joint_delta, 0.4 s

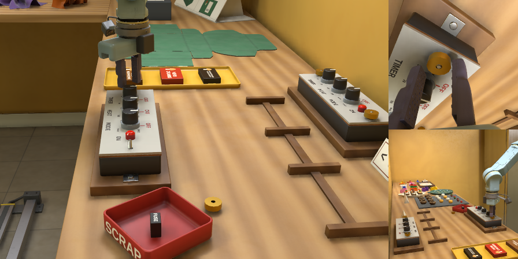R joints -17 32 -1 95 -16 61 42, 570 149 88, 1 0 -100, 68 73 1, 31. Torso joints 432. Camera 571 -777 398, 12 90 -42, 99 -12 3

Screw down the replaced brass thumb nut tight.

R596492648527407489050500
